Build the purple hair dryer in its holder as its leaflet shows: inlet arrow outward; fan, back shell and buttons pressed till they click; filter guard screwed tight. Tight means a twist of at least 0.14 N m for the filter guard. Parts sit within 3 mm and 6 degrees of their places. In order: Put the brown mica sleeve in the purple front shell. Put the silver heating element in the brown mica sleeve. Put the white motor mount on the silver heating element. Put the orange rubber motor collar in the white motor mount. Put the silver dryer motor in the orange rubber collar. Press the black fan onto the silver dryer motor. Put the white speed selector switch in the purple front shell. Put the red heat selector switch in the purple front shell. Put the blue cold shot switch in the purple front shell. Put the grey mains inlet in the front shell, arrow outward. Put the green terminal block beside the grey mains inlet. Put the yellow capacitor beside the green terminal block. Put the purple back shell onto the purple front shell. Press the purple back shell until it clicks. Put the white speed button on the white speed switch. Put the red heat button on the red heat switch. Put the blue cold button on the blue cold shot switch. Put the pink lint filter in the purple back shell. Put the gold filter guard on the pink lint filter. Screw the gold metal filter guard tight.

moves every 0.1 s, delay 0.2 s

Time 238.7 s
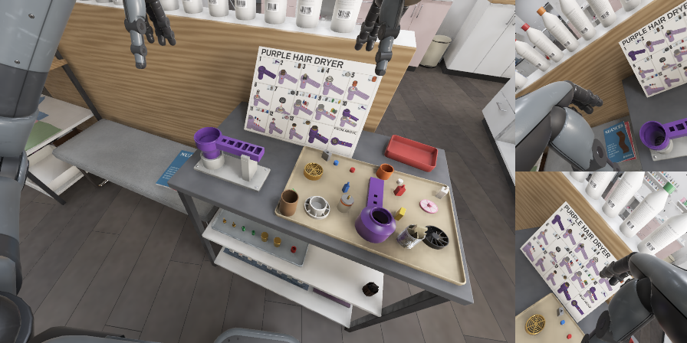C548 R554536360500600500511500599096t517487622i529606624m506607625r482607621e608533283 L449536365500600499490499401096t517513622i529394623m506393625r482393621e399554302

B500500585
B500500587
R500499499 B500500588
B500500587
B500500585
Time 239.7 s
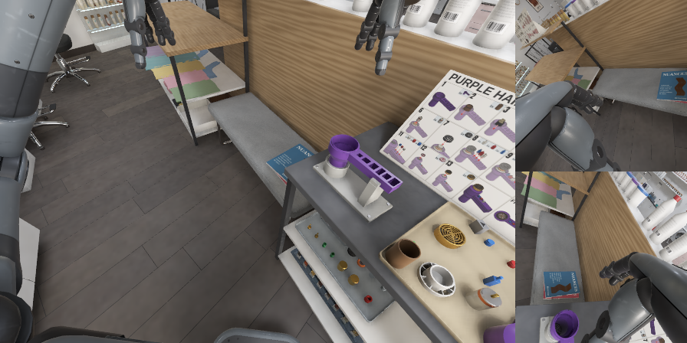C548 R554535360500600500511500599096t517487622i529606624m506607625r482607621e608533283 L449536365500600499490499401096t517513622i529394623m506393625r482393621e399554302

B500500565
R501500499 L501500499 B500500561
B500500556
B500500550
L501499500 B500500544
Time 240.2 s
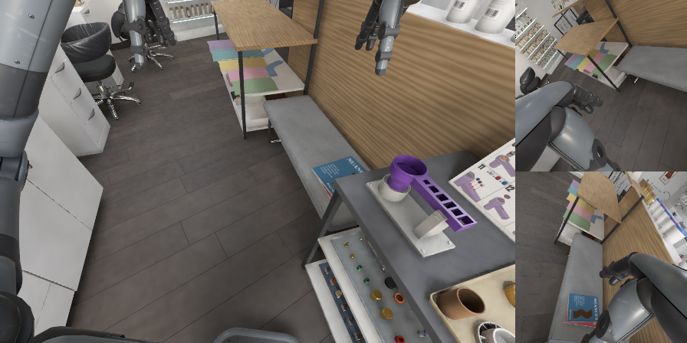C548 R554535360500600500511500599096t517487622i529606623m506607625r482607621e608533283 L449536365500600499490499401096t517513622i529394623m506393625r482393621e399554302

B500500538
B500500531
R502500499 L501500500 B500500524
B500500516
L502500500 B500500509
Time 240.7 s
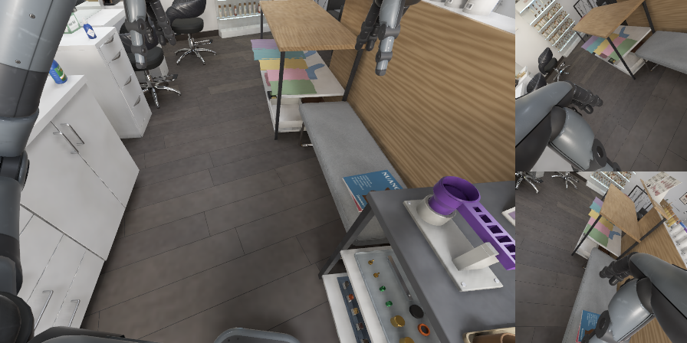C548 R554535360500600500511500599096t517487622i529606624m506607625r482607621e608533283 L450536365500600499490499401096t517513622i529394623m506393625r482393621e399554302

B502500504
R501500500 B509500501
B521500500
B534500499
B545500499
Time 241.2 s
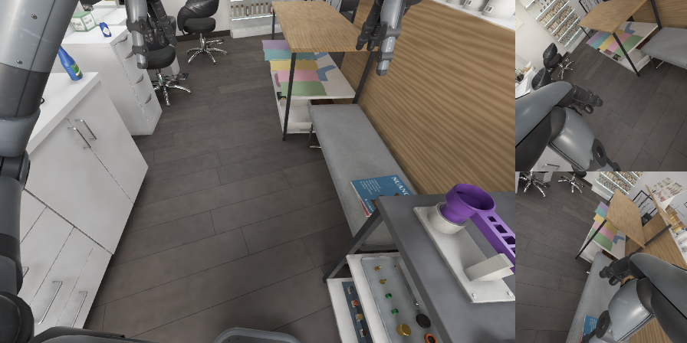C548 R554535359500600500511500599096t517487622i529606624m506607625r482607621e608534284 L450536365500600500490500401096t517513622i529394623m506393625r482393621e399554303

B554500499
B558500500
B560500500
B558500500
B554500500
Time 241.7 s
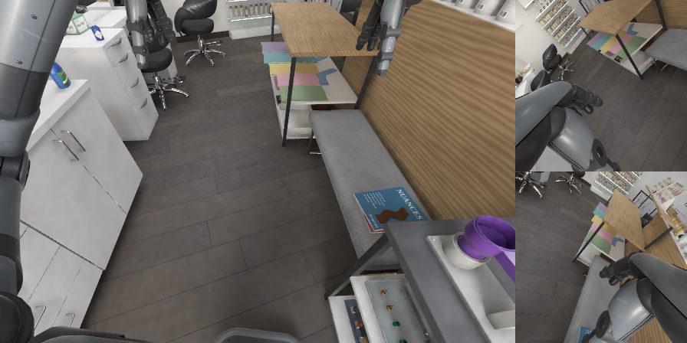C548 R554535359500600500511500599096t517487622i529606624m506607625r482607621e608533283 L450536365500600499490499401096t517513622i529394623m506393625r482393621e399554302

B546500500
B536500500
B523500500
hold
B501500496
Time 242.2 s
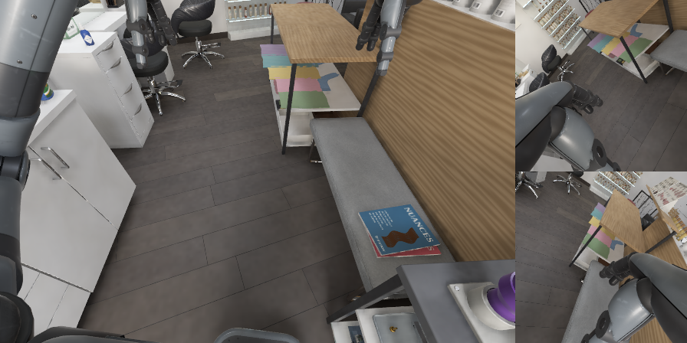C548 R554536359500600500511500599096t517487622i529606623m506607625r482607621e608533282 L450537365500600499490499401096t517513622i529394623m506393625r482393621e399554301

B499500489
B499500479
R502501502 L502501502 B500500470
R503502502 L503501503 B500500462
B500500456
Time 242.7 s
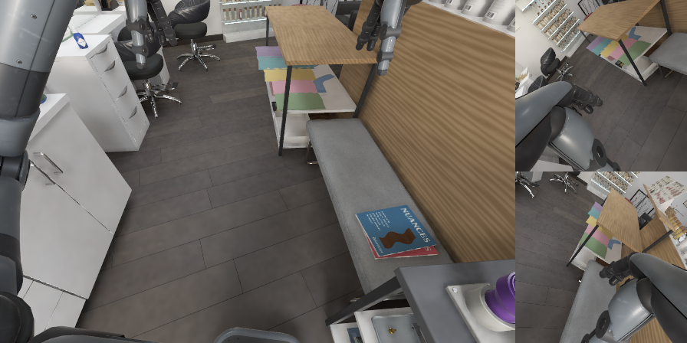C548 R554535359500600500511500599096t517487622i529606623m506607625r482607621e609533284 L450536365500600500490500401096t517513622i529394623m506393625r482393621e400554303

R501499498 B500500449
B500500443
R501499499 B500500436
L502500500 B500500432
L502500500 B500500426
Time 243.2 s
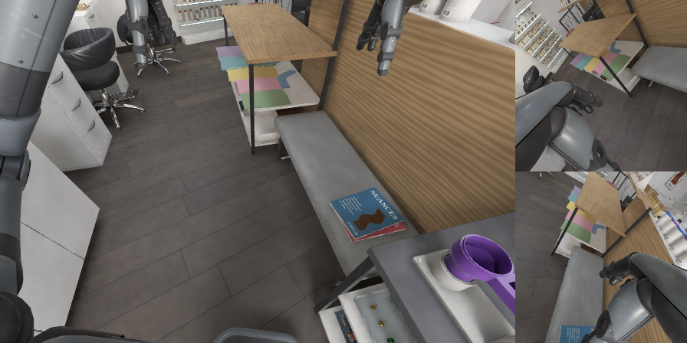C548 R555535359500600500511500599096t517487622i529606623m506607625r482607621e608533283 L450536365500600499490500401096t517513622i529394623m506393625r482393621e400554303

B500500422
B500500419
B500500417
R500500499 B500500415
B500500415
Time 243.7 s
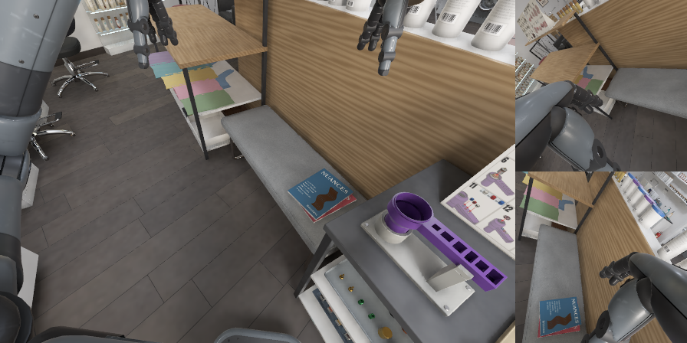C548 R555535359500600500511500599096t517487622i529606623m506607625r482607621e608533283 L451536365500600499490499401096t517513622i529394623m506393625r482393621e400554302

B500500416
B500500417
B500500419
B500500421
B500500425
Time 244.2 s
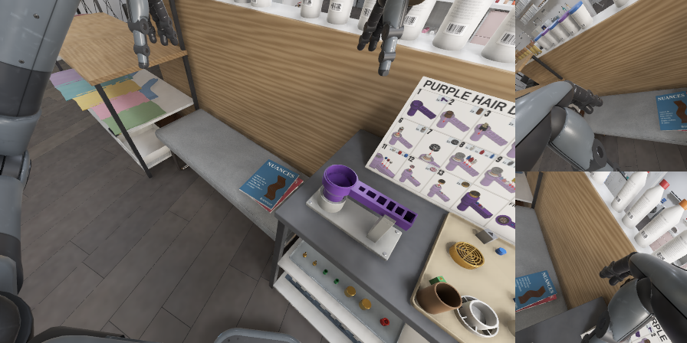C548 R555535359500600500511500599096t517487622i529606623m506607625r482607621e610533279 L450536365500600499490499401096t517513622i529394623m506393625r482393621e402554305

B500500430
R499500500 B500500436
B500500441
B500500447
B500500453
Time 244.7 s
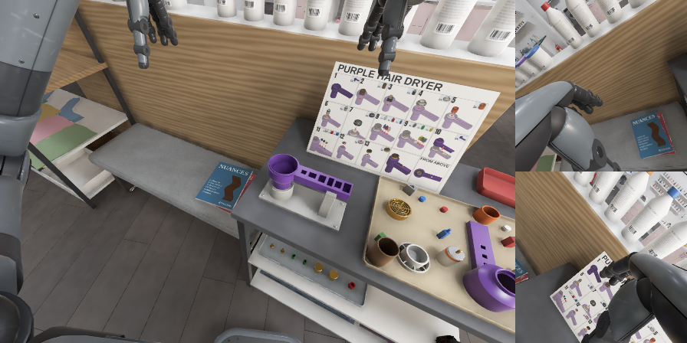C548 R555535359500600500511500599096t517487622i529606623m506607625r482607621e608533283 L450536365500600499490499401096t517513622i529394623m506393625r482393621e400554302

L499500500 B500500461
R499499500 B500500469
L498500499 B500500478
R498500500 B500500486
R498500500 L498500499 B500500494
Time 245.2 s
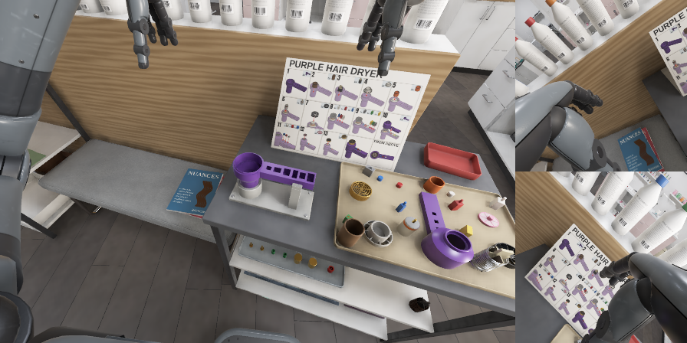C548 R555535359500600500511500599096t517487622i529606623m506607625r482607621e608533283 L450536365500600499490499401096t517513622i529394623m506393625r482393621e399554302

hold
hold
hold
R500500500 L500499500
hold
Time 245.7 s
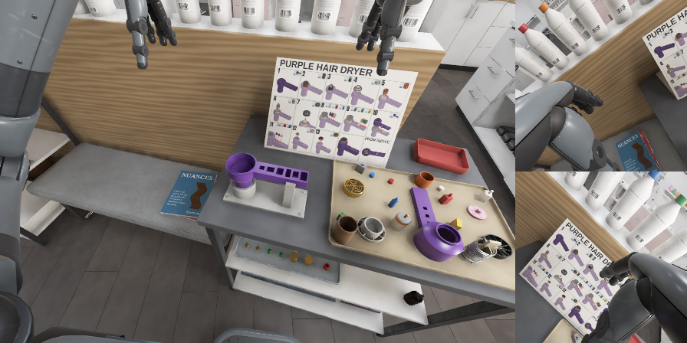C548 R555535359500600500511500599096t517487622i529606623m506607625r482607621e608533283 L450536365500600499490499401096t517513622i529394623m506393625r482393621e400554302

hold
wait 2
L500498500
Re501498499 L500496500e500496500
R500501500e502497499 L500495500e500494500
Re503496498 L500493499e500493500
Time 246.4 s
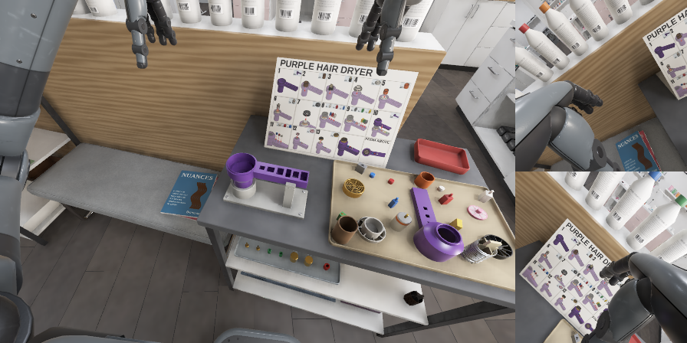C548 R554535359500600500511500599096t517487622i529606623m506607625r482607621e608533283 L450536365500600499490499401096t517513622i529394623m506393625r482393621e400554302

Re503495498 L500491499e500491500
Re503495498 L500489500e500489500
Re503493497 L500488500e500488500
Re504492496 L500487500e500487500
R500500499e504491496 L500484500e500484500
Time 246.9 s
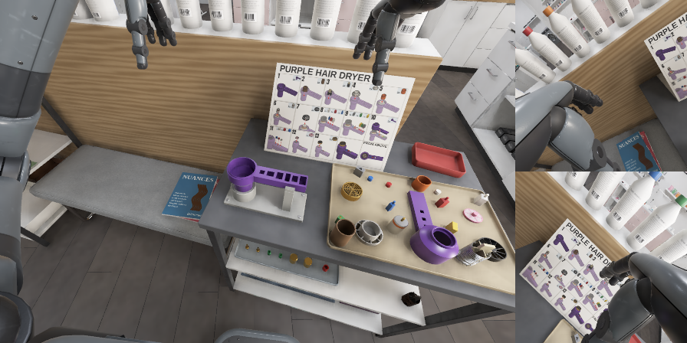C548 R554541359500600500511500599096t517487622i529606623m506607625r482607621e609536282 L450536365500600499490499401096t517513622i529394623m506393625r482393621e400555302

Re504490496 L500482500e500482500
Re504490496 L500482499e500482500
Re504489496 L500481499e500481500
Re504489496 L500480500e500480500
Re504488496 L500479500e500479500
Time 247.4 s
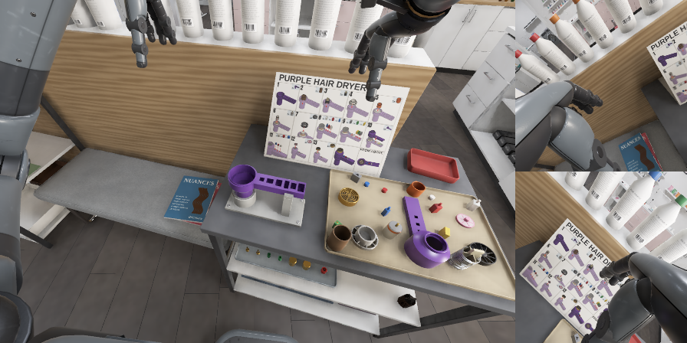C548 R554549359500600500511500599096t517487622i529606623m506607625r482607621e611539280 L450536365500600499490499401096t517513622i529394623m506393625r482393621e400554302

Re504487495 L500478500e500478500
Re504487495 L500478500e500479500
Re503488496 L500478500e501479501
Re503488496 L500476500e501478501
R500500499e503487496 L500477499e501478501
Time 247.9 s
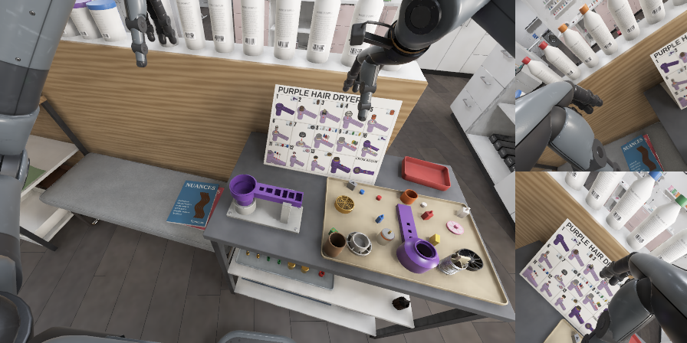C548 R554561359500600500511500599096t517487622i529606623m506607625r482607621e614543278 L450535365500600499490499401096t517513622i529394623m506393625r482393621e400553303

Re503486496 L500478499e500479500
Re503487496 L500480499e500480500
Re502487496 L500480500e500480500
Re502487496 L500480500e500479500
Re502486496 L500479500e499478499
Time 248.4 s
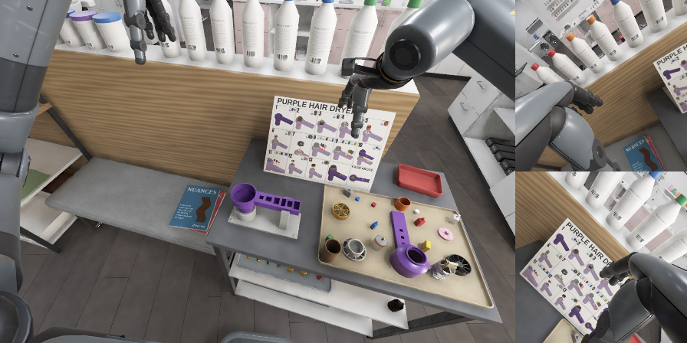C548 R554572359500600500511500599096t517487622i529606623m506607625r482607621e615547276 L450534365500600499490499401096t517513622i529394623m506393625r482393621e400552303

Re502485496 L500479500e499478499
Re502485496 L500480500e499479499
Re502485497 L500481500e499480499
Re501487497 L500482500e499482499
Re501489497 L500484500e500484500
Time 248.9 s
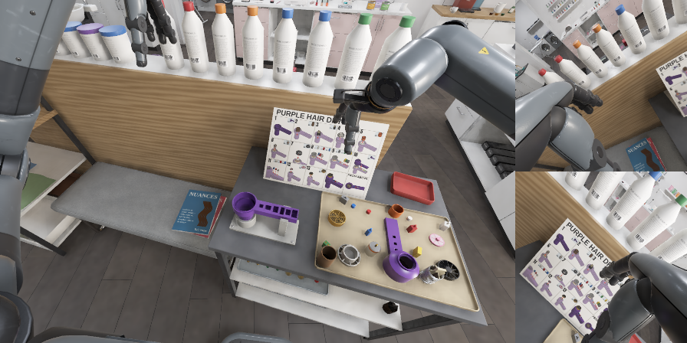C548 R554583359500600500511500599096t517487622i529606623m506607625r482607621e616552274 L450536365500600499490499401096t517513622i529394623m506393625r482393621e400554302

R500499500e501490498 L500485500e500485500
R500499499e501492498 L500487500e500487500
Re500493498 L500488499e500488500
L500489499e500490500
Re500494499 L500492500e500492500
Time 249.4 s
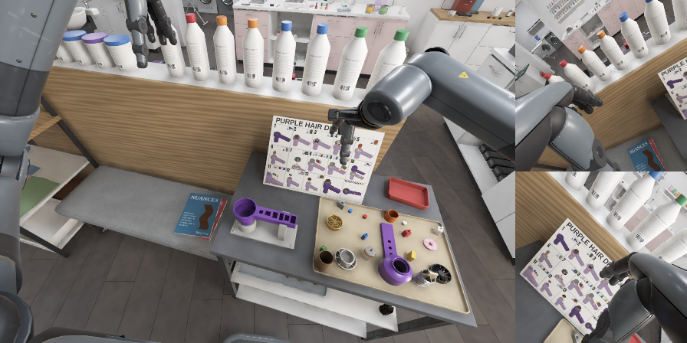C548 R555592359500600500511500599096t517487622i529606623m506607625r482607621e616555273 L450536365500600499490499401096t517513622i529394623m506393625r482393621e399554302

L500493500e500495500
L500495500e500496500
L500497500e501497501
L500498500e501498501
R500499500 Le500500500
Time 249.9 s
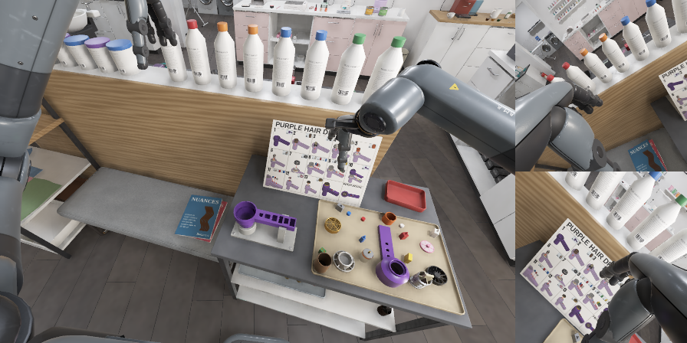C548 R555596359500600500511500599096t517487622i529606623m506607625r482607621e616557273 L450536365500600499490499401096t517513622i529394623m506393625r482393621e400555302

hold
hold
hold
hold
Rm500488501r501494501
Rm500457489r503467498
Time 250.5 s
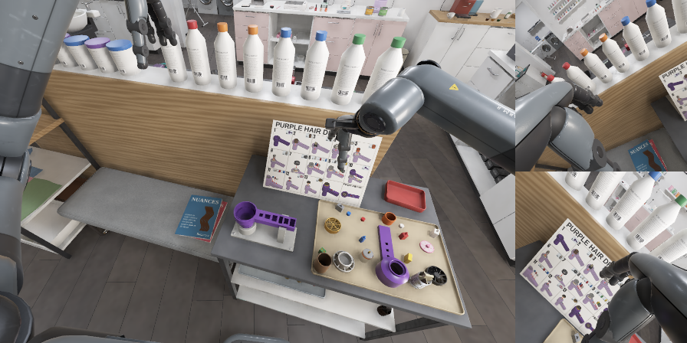C548 R555596359500600500511500599096t517487622i529606623m506607625r482607621e616557273 L450536365500600499490499401096t517513622i529394623m506393625r482393621e400555302

Ri500499500m500442465r505439475
Rm500458456r504447454
Rm500482468r501473453
Rr500494472
Rm500498493
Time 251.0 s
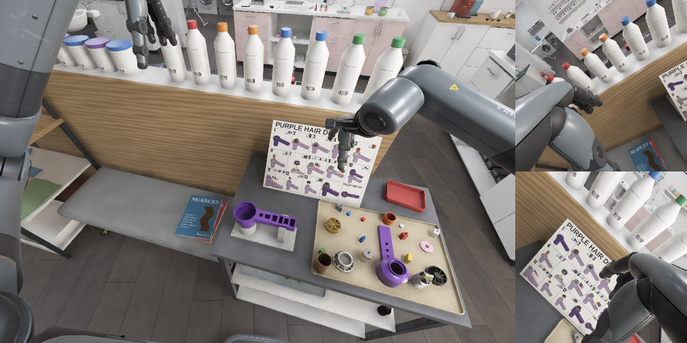C548 R554596359500600500511500599072t517487622i529605624m506546586r487542586e616557273 L450536365500600499490499401096t517513622i529394623m506393625r482393621e400555302

Rr500500496
R499500500500500501500m500500497r500500498
R496500499500501503500
R490501498500502507500
R483503498500503512500
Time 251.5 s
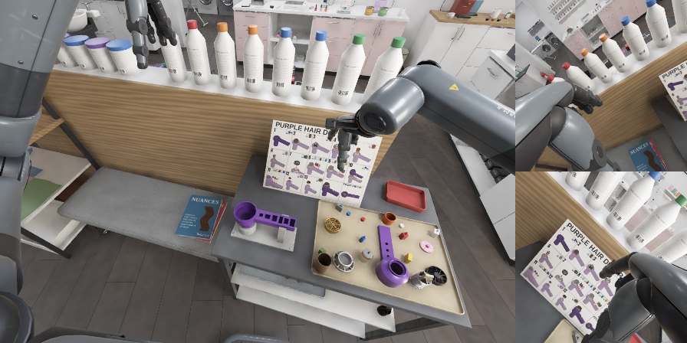C548 R554596359498600500511500599071t517487622i529605624m506544575r487540567e616557273 L450536365500600499490499401096t517513622i529394623m506393625r482393621e400555302

R476503497499504518500
R469502495498506523500
R464499494497509529500
R461495494496512535500e499520493
R460489494493514539500e499520492
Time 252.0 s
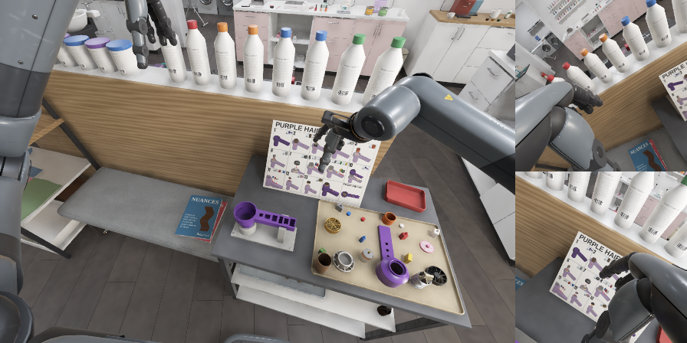C548 R538597357463593500520508598071t517487622i529605624m506544575r487540567e615564271 L450536365500600499490499401096t517513622i529394623m506393625r482393621e400555302

R462482494490516544500e498523490
R466475495487518548500
R474469498484520553500
R485463501480522557500e494533480
R497459503476522562500e494532477
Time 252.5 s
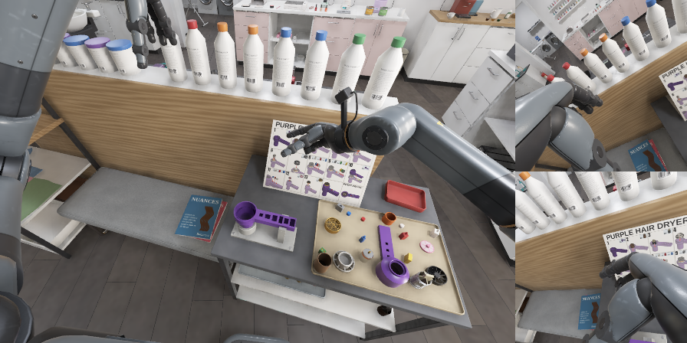C548 R517584355407535508526548584071t517487622i529605624m506544575r487540567e613578266 L450536365500600499490499401096t517513622i529394623m506393625r482393621e400555302

R509455504473521567500e491533474
R523456505470520572500e489534471
R536463507468519577500e487532469
R549477508467518578500e486530468
R559495508467517576500
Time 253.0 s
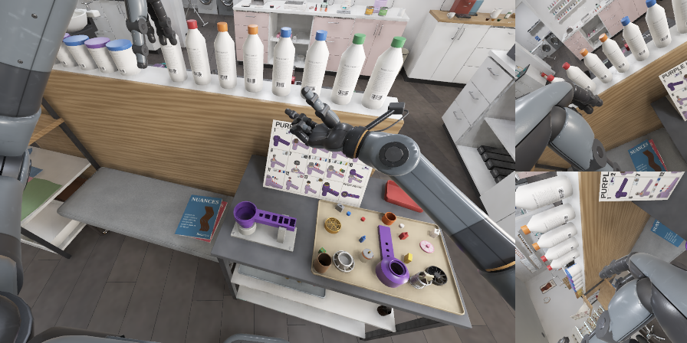C548 R523560359430446547469582549071t517487622i529605624m506544575r487540567e610591256 L450536365500600499490499401096t517513622i529394623m506393625r482393621e400554302

R565516507467518575500
R566537504467519574500
R563555497468520571500e479522467
R555568488469522568500e480518467
R544576479470524564500e481514469
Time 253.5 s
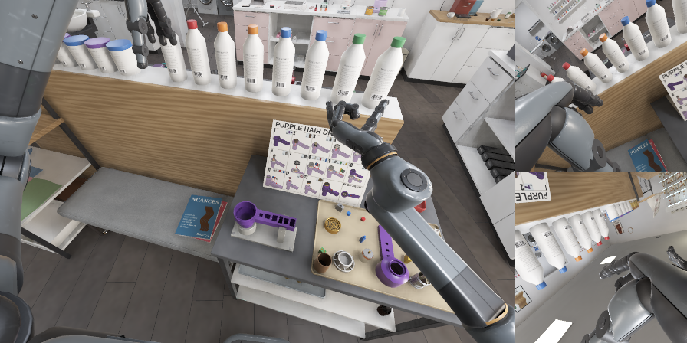C548 R559568364535468588408508539071t517487622i529605624m506544575r487540567e603604239 L450536365500600499490499401096t517513622i529394623m506393625r482393621e400555302

R532582471470525559500e481512470
R520579464472524553500e482509472
R509575458473524548500e484507473
R501566455474523541500e485505476
R495556455476522535500e486503480
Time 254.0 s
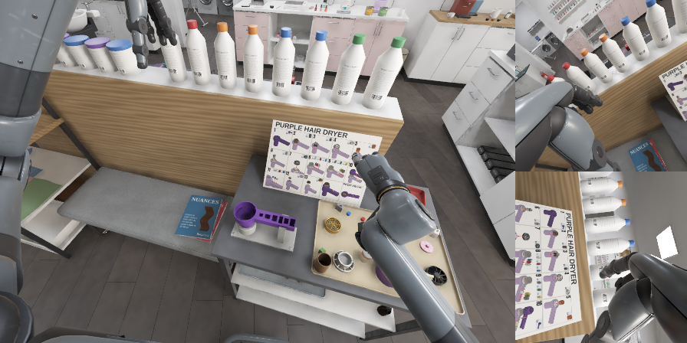C548 R578612349548567557459460582071t517487622i529605624m506544575r487540567e594610222 L450536365500600499490499401096t517513622i529394623m506393625r482393621e400555302

R491546457478520530500e488502482
R488536462481517524500e490501486
R489528468484514519500e492501489
R491520475488510514500e494500491
R493512483491507509500e496500494
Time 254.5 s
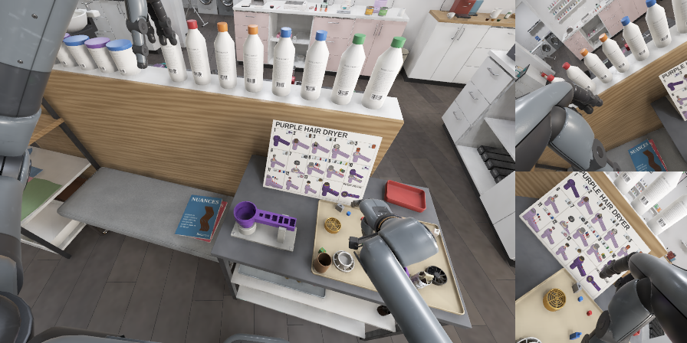C548 R573639325511599511510487599071t517487622i529605624m506544575r487540567e587612210 L450536365500600499490499401096t517513622i529394623m506393625r482393621e400555302

R496506491495504504500e498500498
hold
R500500499
hold
R500500500
R498502500
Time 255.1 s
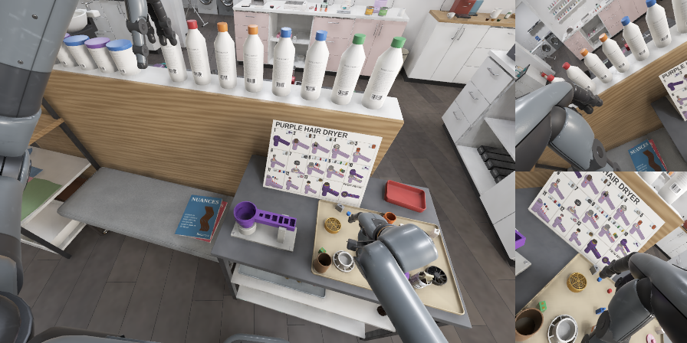C548 R571644318500600500520500598071t517487622i529605624m506544575r487540567e585612207 L450536365500600499490499401096t517513622i529394623m506393625r482393621e400555302

R492511498500499501500
R485521496500498501500t500503501i499492502
R477531494501496500500t500508502i499486502
R474536493502494500500t500512502i499485501
R476536493502494501500t500511501i499489500
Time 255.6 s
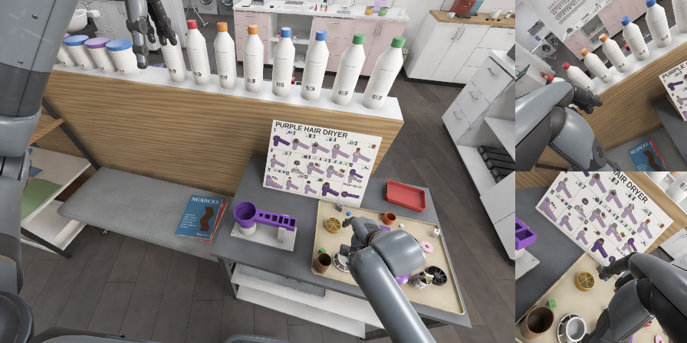C548 R565653317500600500517500599063t517490623i528597625m506544575r487540567e582612205 L450536365500600499490499401096t517513622i529394623m506393625r482393621e400555302

R480532494502495501500t500511500i499491500
R487526496t500509500i500496500
R493519498501498500500t500508500i500496500
R497510499t500503500i500495500m500500499
Rt501514499i499483498m500500497r500500498
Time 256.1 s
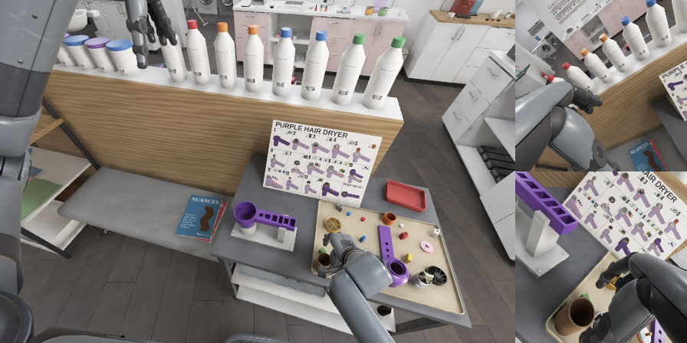C548 R556667315499600503509497600041t517506624i527584625m506544575r487540567e578613202 L450536365500600499490499401096t517513622i529394623m506393625r482393621e400555302

Rt500501500i500501500m500500501r500500501
Rt499501500i500502500m500500501r500500501
Rt499496500i501508501r500500501
Ri500504500
R500501500
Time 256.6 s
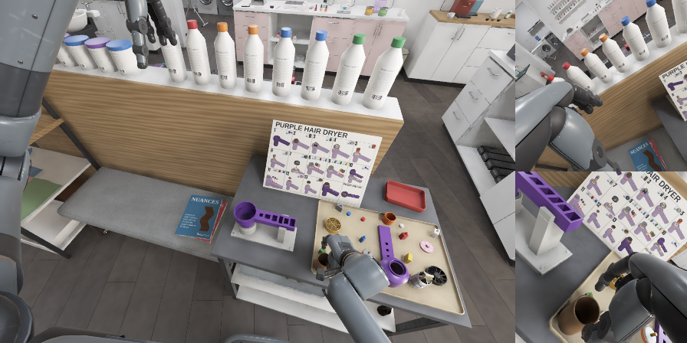C548 R555669314499600503508497600032t517512624i526579625m506544575r487540567e577613202 L450536365500600499490499401096t517513622i529394623m506393625r482393621e400555302

R500504500
R499507500
R499509500
R499509500
R500509500t500501500
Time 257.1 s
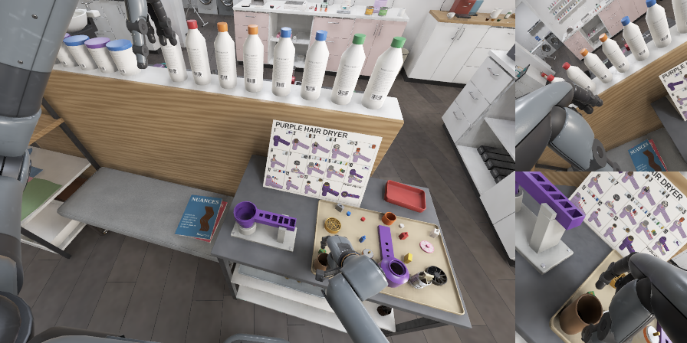C548 R555671314499600503508497600035t517511624i527582625m506544575r487540567e577613202 L450536365500600499490499401096t517513622i529394623m506393625r482393621e400555302

R500508500t500505500i500495500
R500505500
Ri500495500
R500501500t500503500i500495500
Rt500503500i499494500
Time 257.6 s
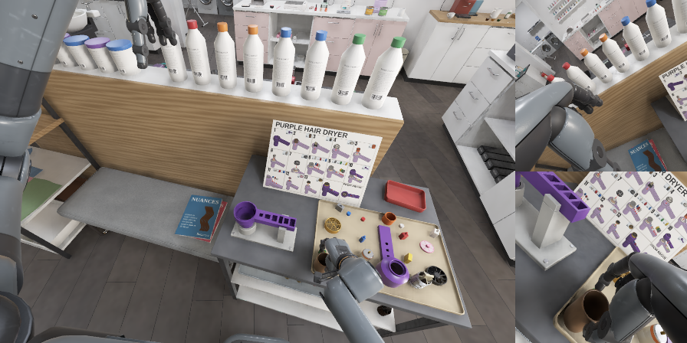C548 R555675314499600503509497600029t517515624i526578625m506544575r487540567e575614202 L450536365500600499490499401096t517513622i529394623m506393625r482393621e400555302

Rt500500499i500498500
Rt501504499i500495499m500500499r500500499
Rt501508499i500493498m500500497r500500497
hold
Rt501509499i500493499m500500497r500500497
Rm500500497r500500497
Rm500500497r500500497
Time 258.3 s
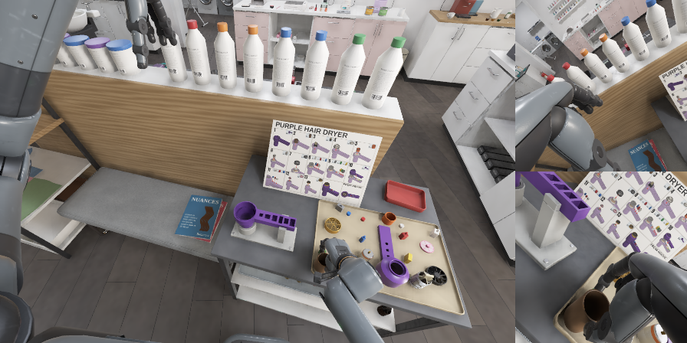C548 R555675314499600503509497600026t517516623i526574625m506544572r487540564e575614202 L450536365500600499490499401096t517513622i529394623m506393625r482393621e400555302

Ri499492499m500500497r500500497
hold
R500498500m500500497r500501497
R500496500
R500492500m500500497r500501498
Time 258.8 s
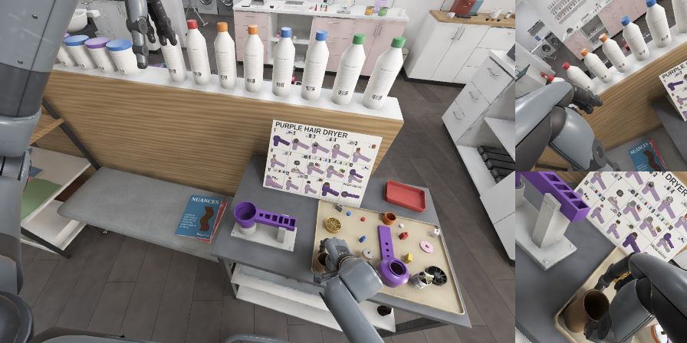C548 R555675314499600503509497600026t517517623i526575625m506544568r487540560e575614202 L450536365500600499490499401096t517513622i529394623m506393625r482393621e400555302

R500488500
R500486500
R500485500m500501499r500501499
R500489499
hold
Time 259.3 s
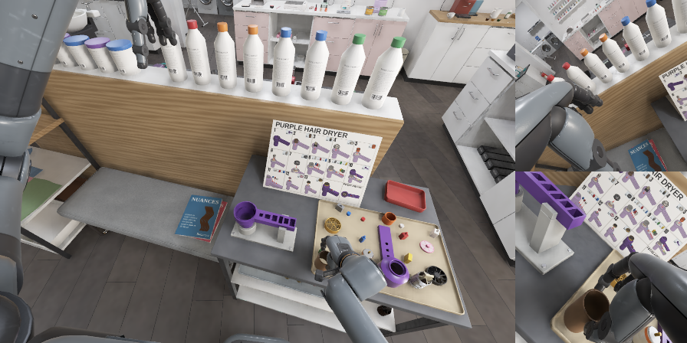C548 R555670314499600503509497600026t517517623i526575625m506544564r487542557e576613202 L450536365500600499490499401096t517513622i529394623m506393625r482393621e400555302

R500499500
hold
hold
R500492500
R500478500500498501500
R499465500500496501500
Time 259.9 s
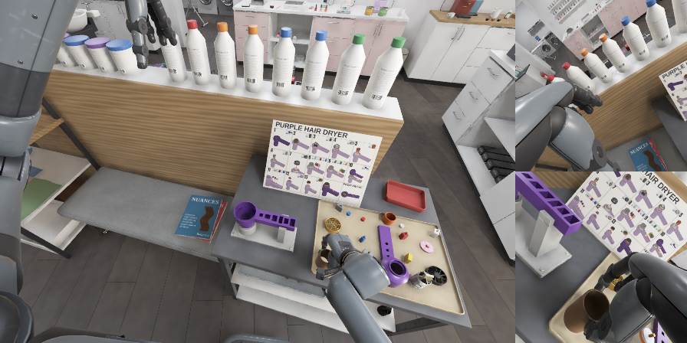C548 R555667314499600503509497600026t517517623i526575625m506545564r486543557e577613202 L450536365500600499490499401096t517513622i529394623m506393625r482393621e400555302

R496456502500494500500
R488454507500492500500e517500517
R479458513500492500500
R469466518499492500500
R462474522500491500500
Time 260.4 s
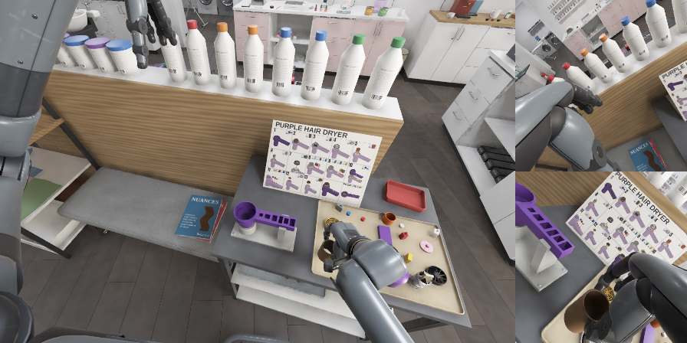C548 R553649316498600504500496600026t517517623i526575625m506545564r486543557e583612205 L450536365500600499490500401096t517513622i529394623m506393625r482393621e400555303

R458482524500491500500
R456488524500492500500
R455492525500492500500
R456495525500492501500
R456496525500492501500
